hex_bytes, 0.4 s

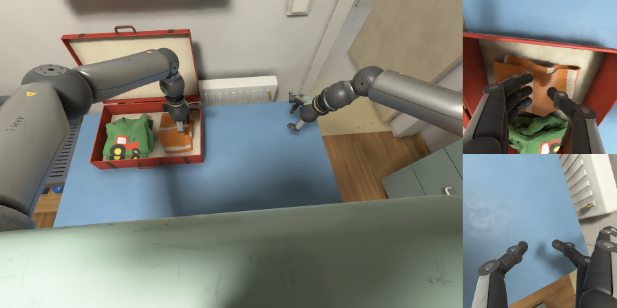R 238 672 484, -32 90 30, 18 -25 95, 40, tips 0 -29 145, 23 98 133, 0 28 146, -23 103 129. L -204 721 482, -8 100 1, 10 1 -100, 24, tips 0 21 145, 23 -20 147, 0 -20 147, -23 -20 146. Base. Head -5 64. Camera 804, 0 90 44, 100 0 0

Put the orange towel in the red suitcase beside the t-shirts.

800800800800800800ADC8008008008008008008008008008008008007588427D580C8319FBBF480080F8018007F28008008008008007F2800800800800800800
